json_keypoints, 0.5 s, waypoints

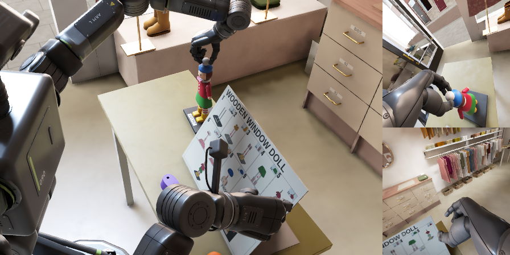R 570 -130 376, 28 71 -65, 93 -37 0, 24, tips 15 20 124, 15 74 125, 6 43 74, -10 40 66, -21 39 60. L 457 491 272, 0 0 -100, 91 -41 0, 18, tips 16 -27 125, 24 -61 126, 6 -59 126, -10 -41 66, -21 -39 60. Base. Camera 424 -565 982, -1 72 -70, 100 2 1
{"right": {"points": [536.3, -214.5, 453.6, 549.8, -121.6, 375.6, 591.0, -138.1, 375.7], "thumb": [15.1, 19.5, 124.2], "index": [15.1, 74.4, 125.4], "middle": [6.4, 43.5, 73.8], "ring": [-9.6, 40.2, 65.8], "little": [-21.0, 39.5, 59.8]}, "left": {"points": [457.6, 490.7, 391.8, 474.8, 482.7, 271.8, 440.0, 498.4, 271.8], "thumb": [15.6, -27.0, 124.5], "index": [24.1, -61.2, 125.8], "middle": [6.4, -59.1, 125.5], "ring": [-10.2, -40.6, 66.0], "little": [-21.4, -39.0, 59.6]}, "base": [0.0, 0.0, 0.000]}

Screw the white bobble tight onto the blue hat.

{"right": {"points": [536.5, -214.8, 453.5, 549.9, -121.9, 375.6, 591.2, -138.5, 375.6], "thumb": [15.2, 19.5, 124.2], "index": [15.1, 74.3, 125.3], "middle": [6.4, 43.6, 73.9], "little": [-20.8, 39.5, 59.9]}, "left": {"points": [456.9, 491.6, 387.6, 461.6, 481.6, 267.7, 453.4, 500.7, 267.6], "thumb": [18.3, -58.8, 112.1], "index": [21.3, -43.9, 118.6], "middle": [5.8, -45.3, 118.3], "ring": [-10.1, -40.6, 60.8], "little": [-20.0, -39.0, 54.3]}}
